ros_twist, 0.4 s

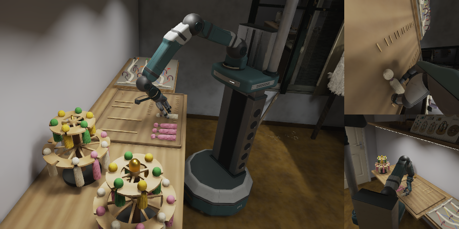R 489 13 26, -30 52 -80, -72 -67 -17, 20, tips 15 23 124, 15 72 125, 6 44 74. Base. Camera 1049 901 658, -47 -72 -51, -85 52 6

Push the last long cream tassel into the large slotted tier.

twist: {linear: {x: 0.000, y: 0.002, z: -0.006}, angular: {x: 0.00, y: 0.00, z: 0.00}}
gripper: {position: 0.014}
thumb: {thumb_x: 0.000, thumb_y: 0.009, thumb_z: 0.000}
index: {index_x: 0.000, index_y: -0.010, index_z: 0.000}
middle: {middle_x: 0.000, middle_y: 0.000, middle_z: 0.000}
cmd_vel: {linear: {x: 0.000, y: 0.000}, angular: {z: 0.000}}
